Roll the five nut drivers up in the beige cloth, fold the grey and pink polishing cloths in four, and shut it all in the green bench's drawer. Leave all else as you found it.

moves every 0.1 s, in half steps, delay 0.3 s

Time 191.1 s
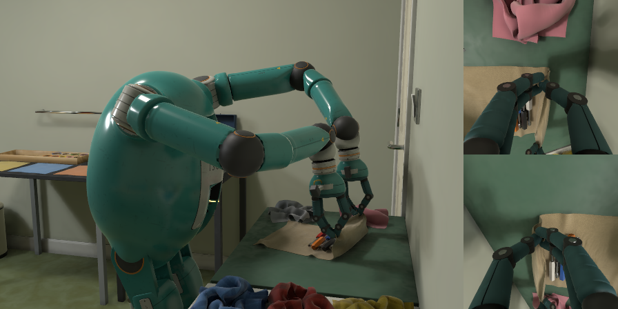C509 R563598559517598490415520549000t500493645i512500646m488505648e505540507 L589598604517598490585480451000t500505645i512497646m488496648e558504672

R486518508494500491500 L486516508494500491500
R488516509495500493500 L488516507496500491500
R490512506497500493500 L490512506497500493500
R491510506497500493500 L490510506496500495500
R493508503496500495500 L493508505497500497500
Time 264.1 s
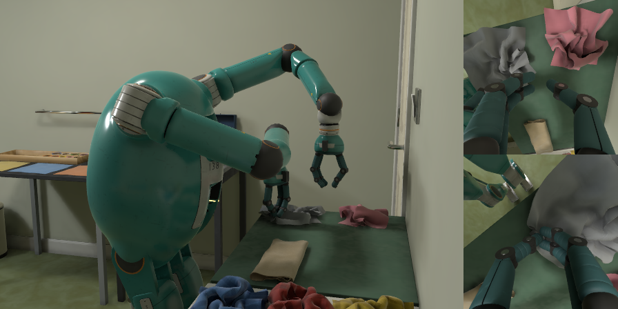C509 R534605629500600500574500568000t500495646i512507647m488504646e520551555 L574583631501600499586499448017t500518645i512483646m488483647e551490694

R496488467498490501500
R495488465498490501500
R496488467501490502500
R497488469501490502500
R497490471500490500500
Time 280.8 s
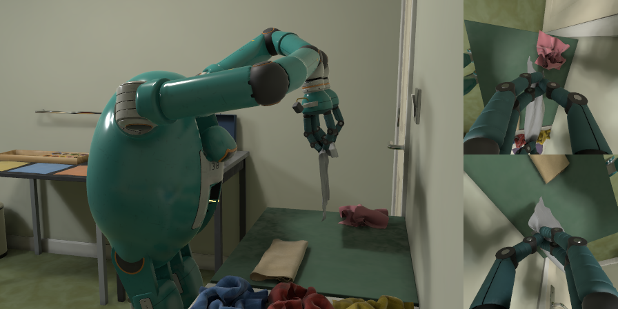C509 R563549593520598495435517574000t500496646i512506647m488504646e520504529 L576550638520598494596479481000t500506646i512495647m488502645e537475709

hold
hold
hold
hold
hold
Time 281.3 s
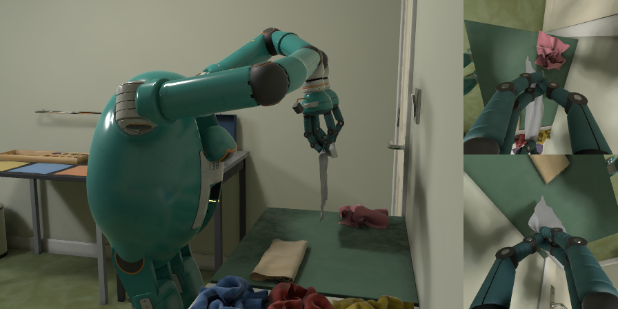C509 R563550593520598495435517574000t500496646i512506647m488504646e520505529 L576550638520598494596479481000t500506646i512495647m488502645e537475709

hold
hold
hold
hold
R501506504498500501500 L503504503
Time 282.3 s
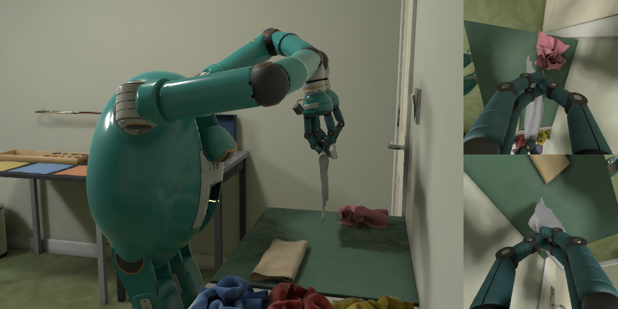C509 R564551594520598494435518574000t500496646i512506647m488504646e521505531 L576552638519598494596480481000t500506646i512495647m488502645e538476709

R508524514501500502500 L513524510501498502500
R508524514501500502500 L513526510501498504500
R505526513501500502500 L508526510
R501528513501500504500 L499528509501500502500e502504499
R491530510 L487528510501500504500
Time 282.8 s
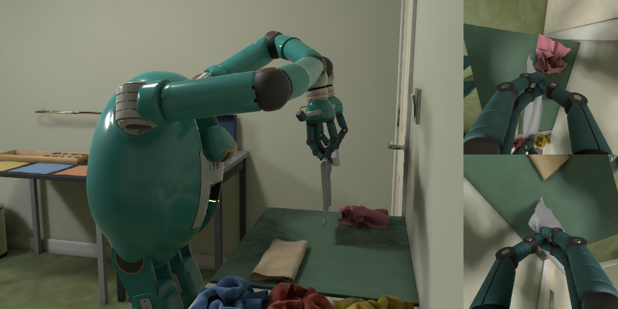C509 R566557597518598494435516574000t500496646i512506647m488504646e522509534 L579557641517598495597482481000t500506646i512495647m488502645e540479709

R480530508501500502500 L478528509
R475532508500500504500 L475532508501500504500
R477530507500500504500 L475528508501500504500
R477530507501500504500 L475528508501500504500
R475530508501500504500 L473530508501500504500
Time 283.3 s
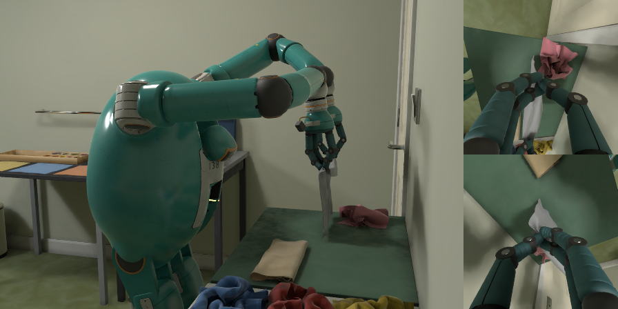C509 R563565600515599495435514574000t500496646i512506647m488504646e523513535 L577565643514599496597485481000t500506646i512495647m488502645e540481710

R474530506501500504500 L473530508501500504500
R475530508501500504500 L475530508500500504500
R477530507501500504500 L475530508500500504500
R475530508501500504500 L475530508501500504500
R475528508501500504500 L473528508501500504500
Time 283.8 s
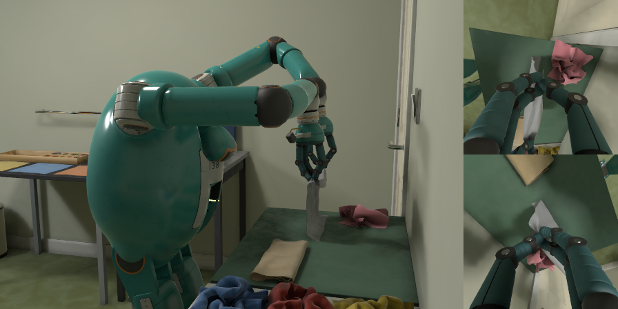C509 R557572602512599496434511574000t500496646i512506647m488504646e523518534 L570572645511599497597488481000t500506646i512495647m488502645e541483711

R475530508500500504500 L472528506501500504500
R474530506500500504500 L473528508501500504500e504504499
R473530508501500504500e501514497 L473530508501500504500e505504496
R475530508501500504500 L473528508501500504500
R475528508501500504500 L473528508501500504500
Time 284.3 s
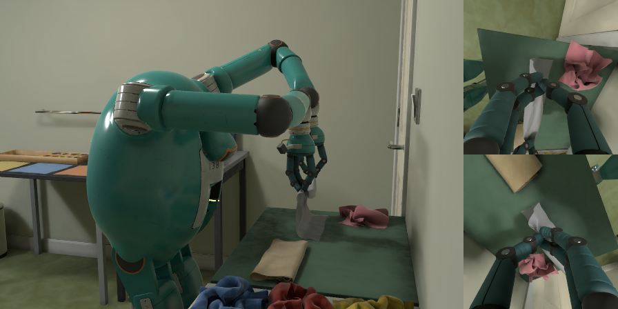C509 R549581604508600497434508575000t500496646i512506647m488504646e522524534 L562581647507600498598492481000t500506646i512495647m488502645e542486711

R475530508502498506500 L473530508500500504500
R477530507 L475530508500500504500
R481532505500500506500 L479532506502500506500
R484534504500500506500 L486532503502500506500
R498534501502500506500 L498534501502500506500
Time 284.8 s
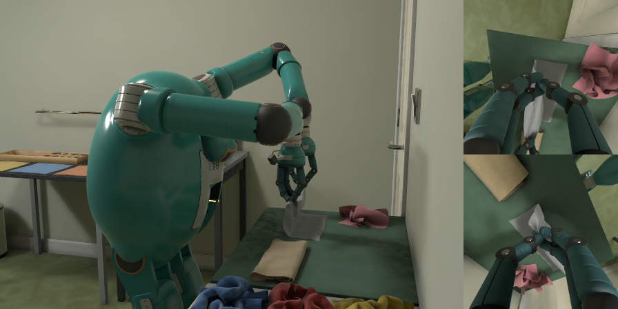C509 R542589606504600498433504574000t500496646i512506647m488504646e522529534 L555589649504600498598496481000t500506646i512495647m488502645e543489712

R509530496 L510530498
R520526492501500502500 L519526495
R525522492 L527522492
R527520492 L527520492e512508480
R527516492 L527516492
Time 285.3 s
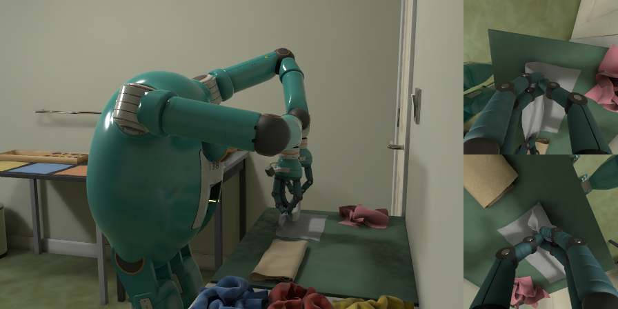C509 R541598606500600499433500574000t500496646i512506647m488504646e521534534 L554597650500600500598500481000t500506646i512495647m488502645e547494708

R525510492 L525510492
R523510493 L521510494
R521508494 L521508494
R517506495 L519506495
R516506496 L516506496
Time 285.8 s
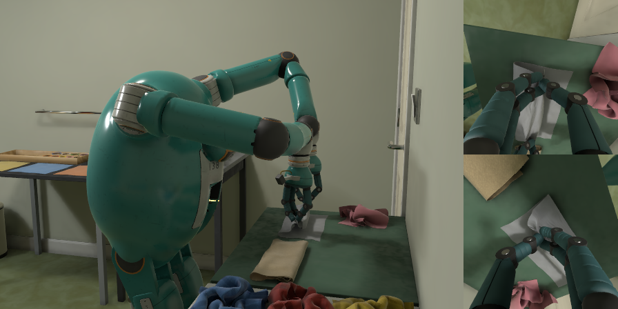C509 R548602604500600499433500574000t500496646i512506647m488504646e521535535 L561602648500600500598500481000t500506646i512495647m488502645e550496704

R513504495 L514506497
R507502497
L504500499
hold
hold
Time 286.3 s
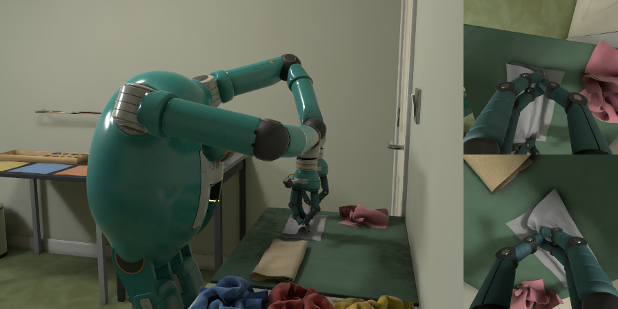C509 R552604603500600499433500574000t500496646i512506647m488504646e521536536 L565603646500600500598500481000t500506646i512495647m488502645e551498703

hold
hold
R498500501
hold
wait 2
R500506500 L496506501
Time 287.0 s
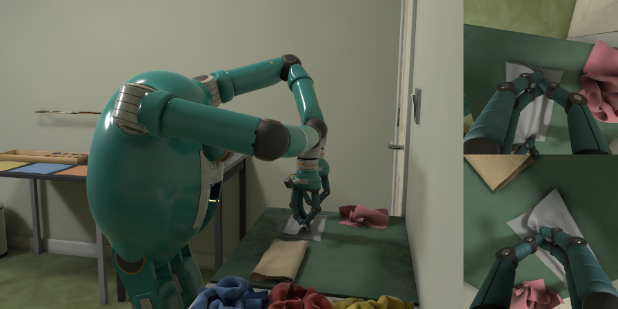C509 R553604603500600499433500574000t500496646i512506647m488504646e521536536 L566604646500600500598500481000t500506646i512495647m488502645e551498702

R500514500 L494512502
R500518500 L493518503
R499520498 L493520503
R499518498 L493518503
R497516499 L494514500
L497508499
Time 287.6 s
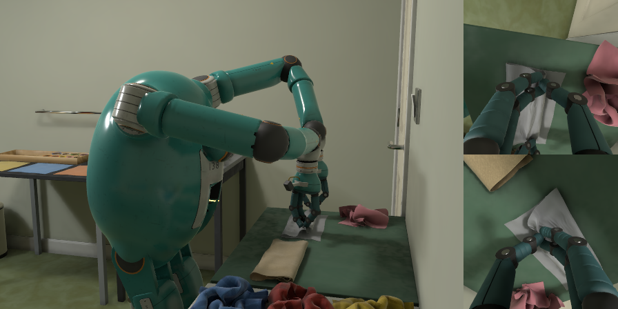C509 R553606603500600499433501574000t500496646i512506647m488504646e521538536 L564606647500600500598500481000t500506646i512495647m488502645e551500702

R500504500 L500504500
hold
hold
hold
hold
hold
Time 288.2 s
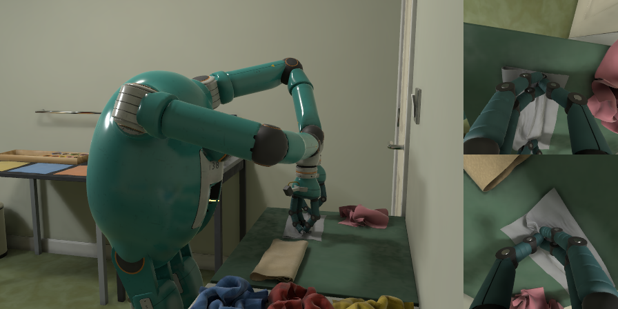C509 R552609603500600499433500574000t500496646i512506647m488504646e521539536 L563609647500600500598500481000t500506646i512495647m488502645e552501702

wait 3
R502500499
L500500500
hold
hold
R499500498t500513493m500492496
R501500497t500505496i500496497m500499498 L504500500t500495496i500505497m500497500
R504500494t500490499i500509499m500512500 L506500500t500509499i500491499m500483502
R506502493t500479500i500518500m500520501 L508500499t500519500i500482499m500477502
R506502493t500477501i500519501m500521502 L507502497t500521501i500480500m500474502
R505500496t500484501m500514501 L507500497t500514501i500486500m500479501
R505498496t500494500i500506500m500506500 L507500497m500491500
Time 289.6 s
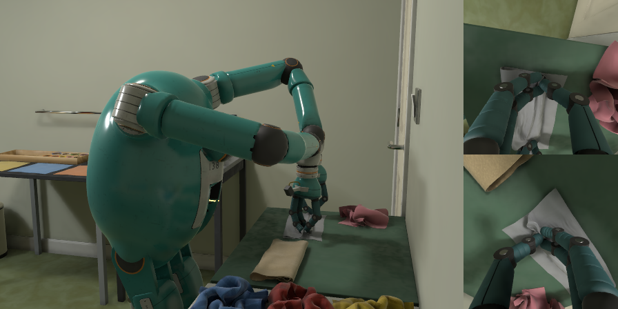C509 R553609602500600499433501574006t500489645i512512646m488512646e521539536 L564609647500600500598500481006t500513645i512489646m488491646e552501702

R504498494 L508500499t500501500m500498500
R504500494 L506500500
R504502494 L506500500
R507502495 L507502497
R507502495 L507502497
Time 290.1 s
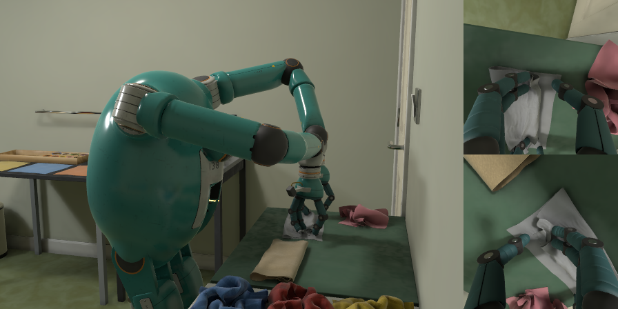C509 R554609600500600499433501574034t500474645i512525647m488525647e520539535 L566609646500600500598500481035t500526646i512475646m488474646e552501701

R504502494 L508502499
hold
R500502500
R500502500
hold
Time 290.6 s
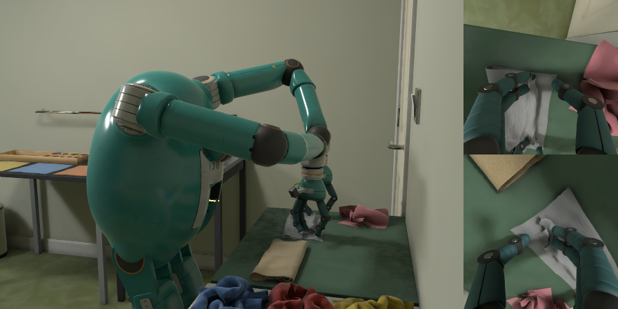C509 R556609599500600499433501574034t500474645i512525647m488525647e520539534 L568609646500600500598500481034t500526646i512475646m488475646e553502700

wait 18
R500492500 L500498500
R500484500 L500494500
R502480499500498500500 L500490500
R501482497500494500500 L500488500
R501484497500490500500 L500486500
R502486499500486500500 L502486499500502500500
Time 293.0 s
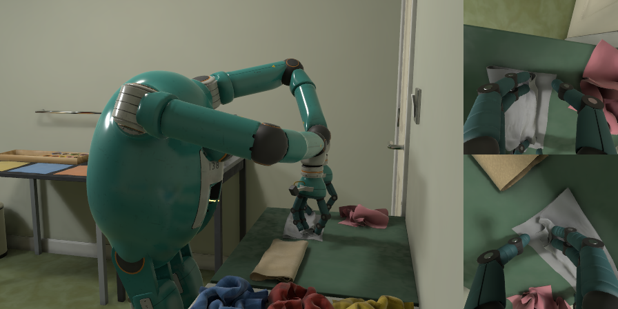C509 R556607599500600499433500574034t500474645i512525647m488525647e520538534 L568608646500600500598500481034t500526646i512475646m488475646e552501701

R502488499500484500500 L502486499
R504488499503486501500 L503484497500502500500
R504488499503486501500 L503484497
R503488497500486500500 L503486497500502500500
R501488497500484500500 L503486497500504500500
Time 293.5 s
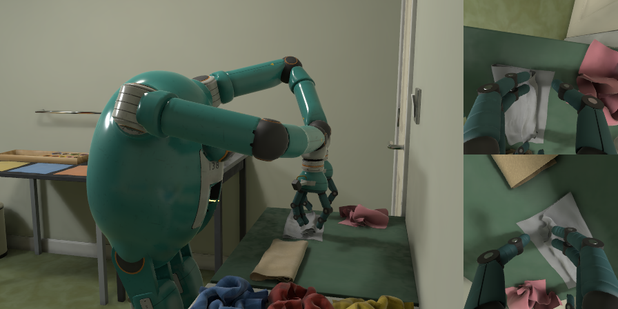C509 R556603598500600500424500565034t500474645i512525647m488525647e521535533 L569604646500600500598500480034t500526646i512475646m488475646e551499702

R501488497500484500500 L503486497
R503488497500486500500 L506484498500502500500
R504488499500486500500 L506486498500502500500
R502488499500486500500 L503488497500502500500
R501490497500488500500 L501488497501502502500
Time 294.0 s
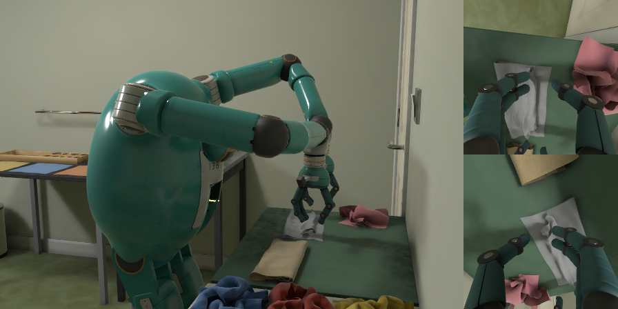C509 R557600598500600500416500554034t500474645i512525647m488525647e521533532 L570600645500600500597500477034t500526646i512475646m488475646e551497702

R501492497500492500500 L501490497501502502500
R502494499500494500500 L501492497500502500500
R500498500500496500500
R500500500
R500500500
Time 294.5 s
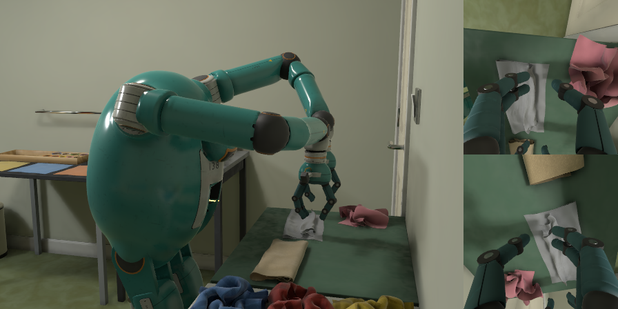C509 R557597597500600500411500546034t500474645i512525647m488525647e521532532 L570597644499600500597501476034t500526646i512475646m488475646e550496702

hold
R498500501500498500500t500504500i500496500m500496500 Lt500496500i500504500m500504500
R491502504500494500500t500505500i500495500m500495500 L488502503t500495500
R478502504500490500500i500495500 L474502506500498500500t500495500i500504500m500505500
R468502506500486500500t500505500i500495500m500495500 L461502511t500495500i500504500m500505500
R462504508500482500500t500502499i500498499m500498499 L451504513500498500500t500499500i500500501m500500501
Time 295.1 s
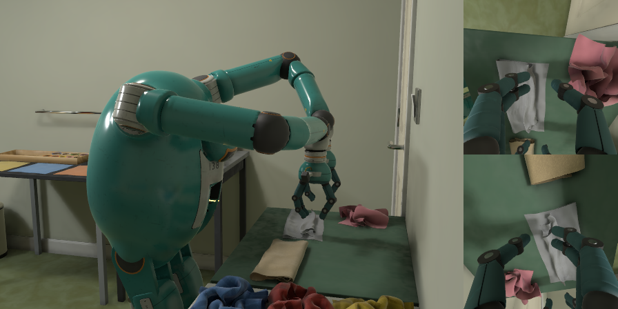C509 R557597597500600500410500544031t500475645i512524647m488524647e521531532 L570597644500600500597500475031t500525646i512476646m488476646e550496702

R459504510500482500500t500507498i500495499m500495499 L449506512500496500500t500496498i500503499m500503499e492490512
R456506509500482500500t500502500i500498500m500499500 L449506512500496500500t500499500i500503500m500502500
R458510508500484500500t500506499i500495499m500496499 L451510511t500496499i500504499m500504499
R461518509500486500500t500497501i500501500m500501500 L455520511500498500500t500492497i500506498m500506498
R469522508500490500500t500498501i500501501m500500501 L467522509t500501500i500499500m500499500
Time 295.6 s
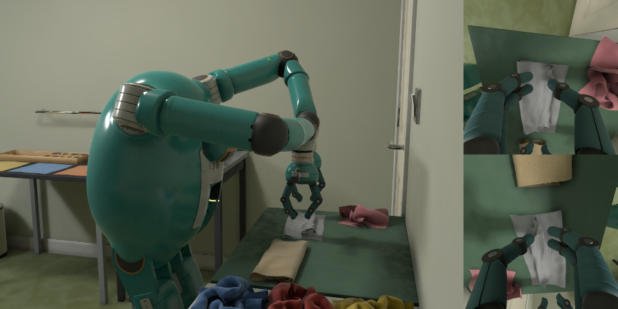C509 R548598599500600500405500530018t500482644i512518646m488518646e520532530 L558598647500600500598500478021t500519645i512480646m488480646e549495706

R477522507i500502501 L477520507t500503501i500499501m500499501
R486514503 L488512503
hold
L500500500
hold
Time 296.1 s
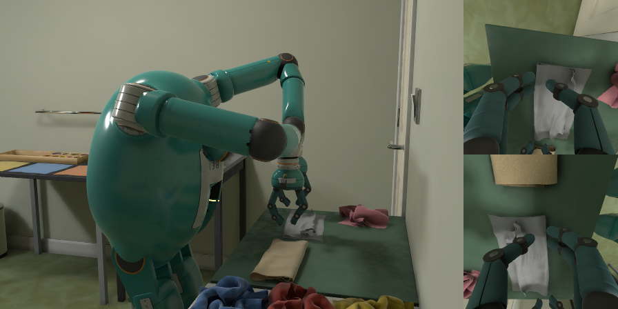C509 R539603601500600500402500521019t500482645i512518647m488517647e519536529 L549603649500600500598500479019t500518645i512482646m488482647e548497707

L500502500
R500508500 L500508500
R500518500 L498516501499500498500
R500524500499498498500 L498522501
R502524499 L498524501499500498500e509512490
R500522500497500499500e502504506 L498524501
R500520500 L498520501499500498500
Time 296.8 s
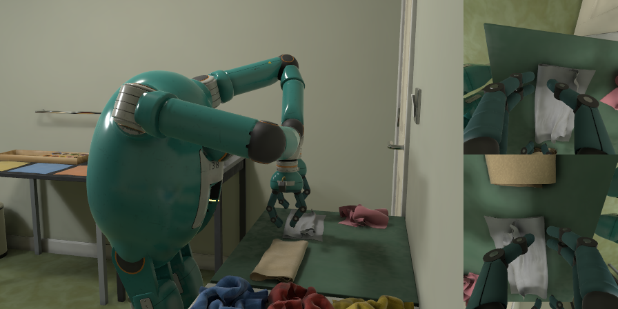C509 R539605601500600500402500521019t500481645i512518647m488517647e519537530 L548605649501600500598499479019t500519645i512482647m488482647e549499707

R503510501499500498500
R498506501
hold
L500502500
Rt500504500i500496500m500495500 Lt500497501i500504500m500505500
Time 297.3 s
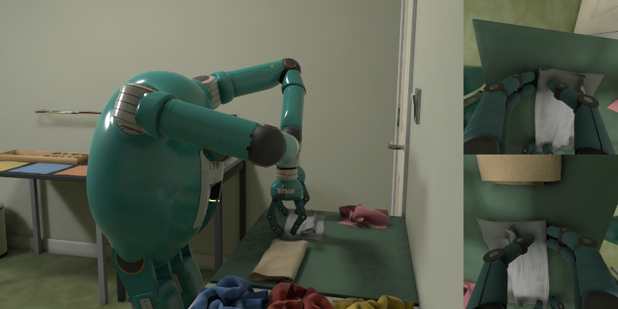C509 R539610601502600499402502521018t500482645i512518647m488517647e519538530 L548610649502600499598498479019t500519645i512482647m488482647e550501705

Rt500505500i500495500m500494500 Lt500496500i500505500
R498502501i500495500 L498502501t500495500i500505500m500505500
R496502501t500505500i500495500m500494500 L496502501t500495500i500505500m500506500
R494502502500500500500t500505500i500495500m500494500 L494502502t500495500i500505500m500505500
R494502500i500495500m500494500 L494502502t500495500i500505500m500506500
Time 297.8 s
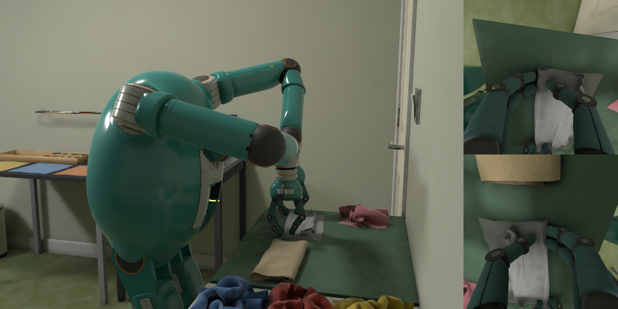C509 R539610601502600499402502521010t500485645i512514647m488513647e519538530 L548610649502600499598498479012t500516645i512486647m488486647e550501705

Rt500505500i500494500m500494499 L494502502t500495500i500506500m500506500
R496502501t500505500i500494500m500493499 L494502502t500495500i500506500m500506500
R496502501t500503500i500494500 Lt500495500i500506500m500506500
R496502500t500500499i500493499m500493499 L496502501t500499499i500507499m500507499
R496504500t500504499i500496499m500497499 L494504502t500497498i500504498m500504498
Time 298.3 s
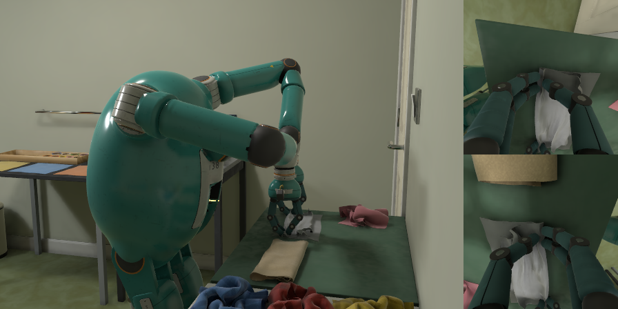C509 R538610602502600499402502521001t500489646i512508647m488507647e519538530 L547610650502600499598497479001t500511646i512492647m488493647e550501706

Rt500509497i500494497m500495498 L496504501t500492497i500507497m500507497
Rt500514495i500492496m500492496 Lt500487495i500509496m500509496
Rt500514494i500490495m500491495 Lt500487495i500509496m500509496
hold
hold
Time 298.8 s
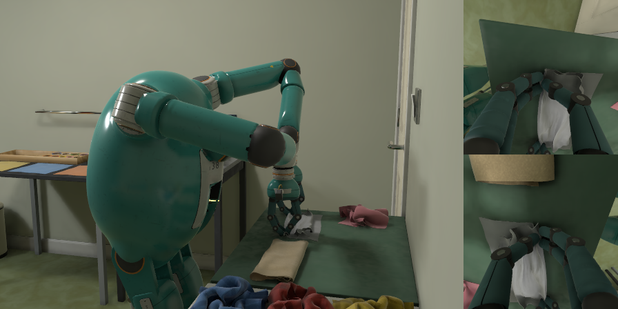C509 R537610602502600499402502521000t500491646i512505647m488504647e519539530 L546610650502600499598498479000t500508645i512496647m488497647e550501706

R502496499 L504494499
R504486499 L507484497
R509476496501502502500 L514476497503502501500
R512472497 L514472497
R512468497501502502500 L515466494
R514462497501502502500 L519462493501502502500
R517460495501502502500 L523462493
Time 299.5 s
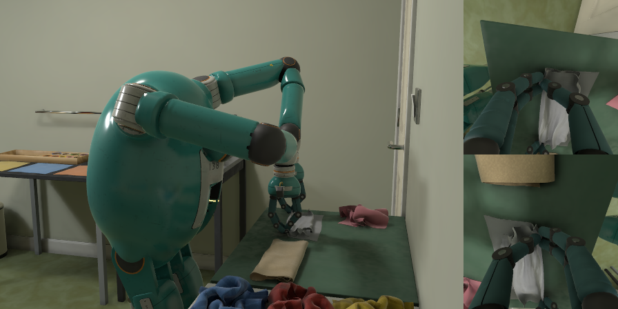C509 R538606601501600499402501521000t500492646i512504647m488504647e519536530 L548606649502600500598498478000t500508645i512496647m488497647e549498706

R521462494501502502500 L527462492501502502500e492474497
R525464492500502500500 L531464490501502502500
R527466492500504500500 L531466490501504502500
R528466494500504500500 L532466489500504500500
R528466494500504500500 L532466489
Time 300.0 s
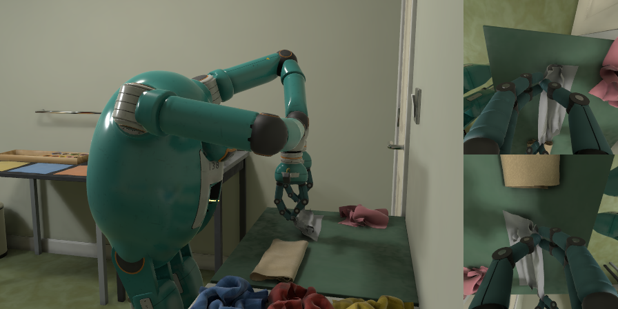C509 R543596600500600500403500523000t500492646i512504647m488504647e520530529 L554596647500600500597500476000t500508645i512496647m488497647e547492706

R527466492 L531466490500502500500
R529464491500502500500 L532466489500504500500
R529466491500504500500 L534468489
R531470492 L534470489500502500500
R531474492 L537472490
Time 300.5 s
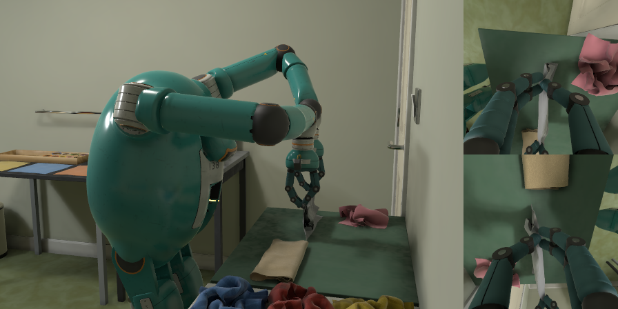C509 R550587598500600500403500526000t500492646i512504647m488504647e521525529 L563586644500600500596500474000t500508645i512496647m488497647e546489706

R531476492 L537476490
R529480491 L533480491
R527482492 L529484491
R521486494 L523488493
R516490496 L517490493
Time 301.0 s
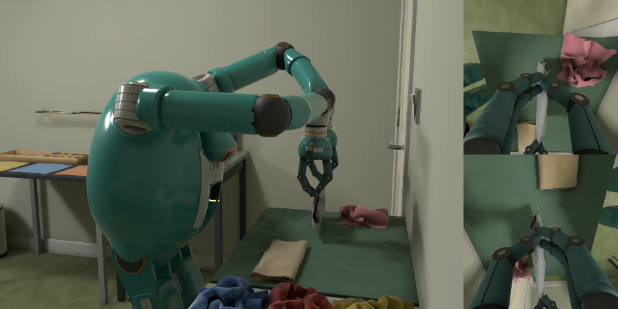C509 R559579596500600500404500528000t500492646i512504647m488504647e521521531 L572579642500600500596500472000t500508645i512496647m488497647e547488703

R509496496 L509494496
R504498499
hold
hold
hold
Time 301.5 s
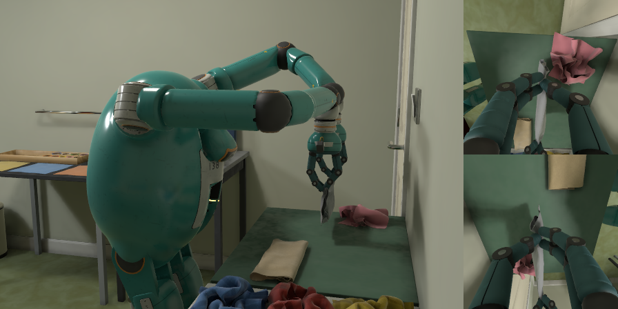C509 R563577594500600500404500528000t500492646i512504647m488504647e522520532 L577576640500600500596500472000t500508645i512496647m488497647e547488702

hold
hold
hold
hold
hold
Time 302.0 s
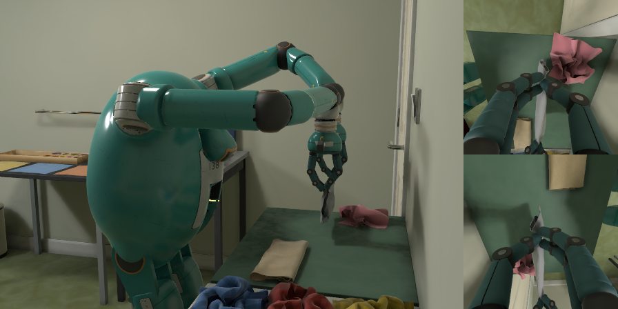C509 R563577594500600499404500528000t500492646i512504647m488504647e522519532 L577576640500600500596500472000t500508645i512496647m488497647e547488702

hold
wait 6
R502506499 L502506499501500497500e502496493
R504514499501500497500 L504514500e502498495
R504520500500500496500 L506520500499500496500e503504497
R504520500500500496500 L504522499498500494500
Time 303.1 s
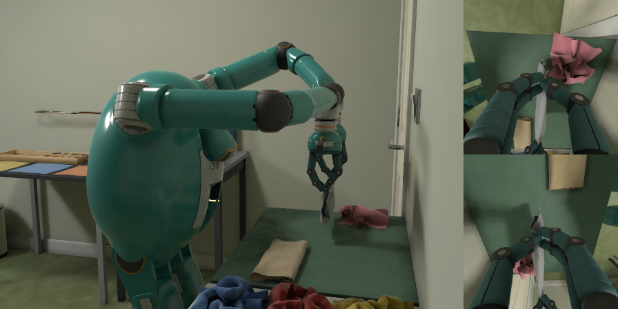C509 R563577594500600499404500528000t500492646i512504647m488504647e522520532 L577576640500600500596500472000t500508645i512496647m488497647e548487701

R496524501498500494500 L496522500498500494500
R488528503498500494500 L489526504498500494500
R483526505497500493500 L483528505497500493500
R479528506497502493500 L477528507497500493500
R475530508499502492500 L473528508497500493500
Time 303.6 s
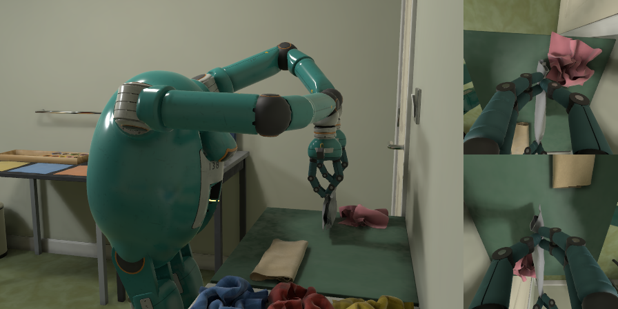C509 R564583594504600499404504528000t500492646i512504647m488504647e521523531 L577582640505600499596495472000t500508645i512496647m488497647e548489701

R475530508499500492500e497508493 L473530508497500493500
R474528506497500493500 L475530508497500493500
R475528508497500493500 L475528508500500494500
R475530508497500493500 L473528508499500492500
R473530508497500493500 L473530508497500493500
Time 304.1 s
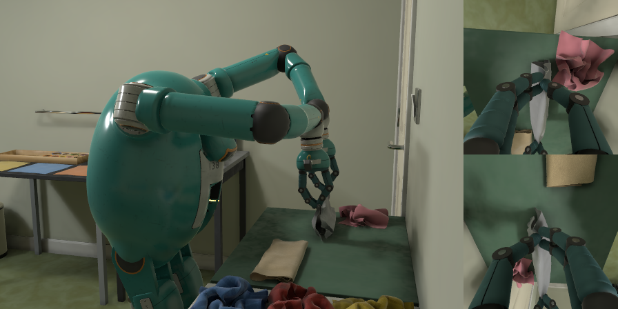C509 R557590596512599497405512528000t500492646i512504647m488504647e521526529 L571590642512599497595488472000t500508645i512496647m488497647e548491704

R472528506497500493500 L473530508497500493500
R473526508496500491500 L473526508496500491500
R471528509496500491500 L471526509498500490500e504514505
R471526509496500491500 L469526510498500490500e505518502
R471526507496500491500 L471526507496502491500e505524507
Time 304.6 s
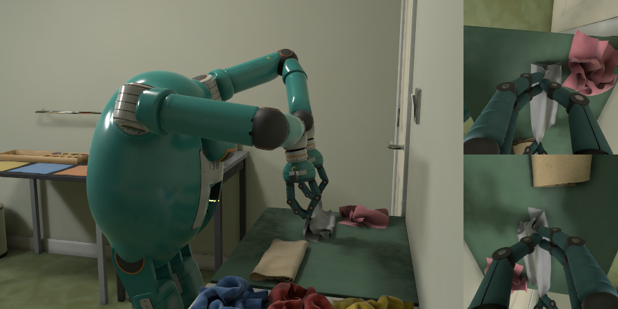C509 R550598598519598495406520528000t500492646i512504647m488504647e520530530 L564598644519598495594480473000t500508645i512496647m488497647e548495706

R472526506498500490500 L471526509496500491500e504528509
R472524506496500491500 L471524509496500491500
R473518508497500493500 L472518506497500493500
R475516508498500494500 L475514508498500494500
R479512506499500496500 L479512506
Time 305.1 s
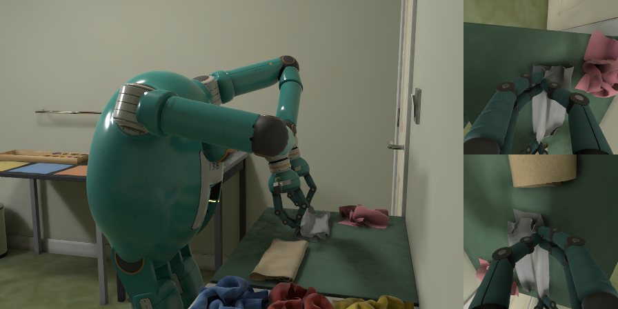C509 R543605600528596493408529527000t500492646i512504647m488504647e520535532 L556604646528596492592471473000t500508645i512496647m488497647e549501708

R483508505499500496500 L481508505499500496500
R486506503 L484506504
R491504504
L498502501
hold
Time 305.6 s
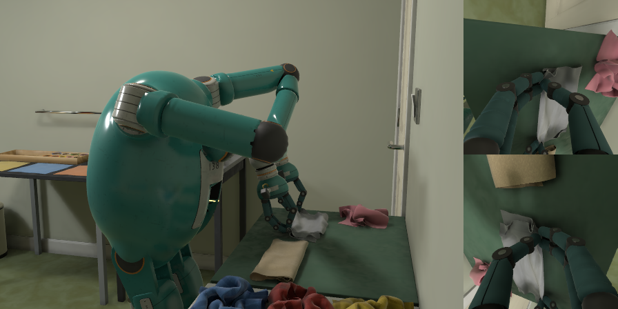C509 R537608602533594491410534526000t500492646i512504647m488504647e521537534 L550607648533594490590466474000t500508645i512496647m488497647e550507709

hold
hold
Le493524520
Le486544536
Le484550536
L500500500e485546532
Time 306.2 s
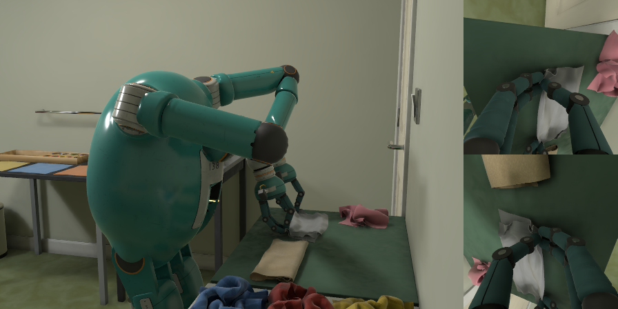C509 R536608602532594491410534526000t500492646i512504647m488504647e521538534 L550608648533594490590466474000t500508645i512496647m488497647e549509711

Le483546528
Le482546526
Le482546524
Le481548523
Le478546521
